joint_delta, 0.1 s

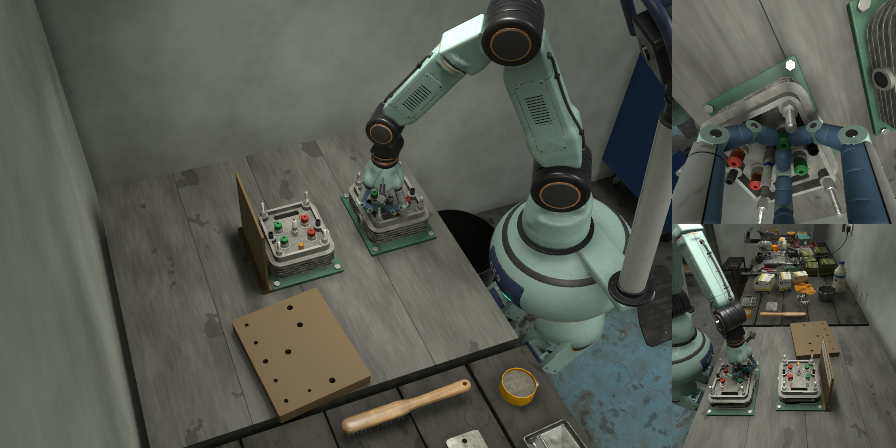R joints 34 11 129 10 32 14, 276 -200 76, -1 0 -100, 55 -83 -1, 12, tips 0 -14 131, 12 7 131, -12 6 132. Torso joints 238. Base. Camera 791 885 1287, -24 -64 -73, -94 34 1

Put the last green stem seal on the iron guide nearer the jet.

R500500500500500500488t500499500i499500500m501500500 B500500500
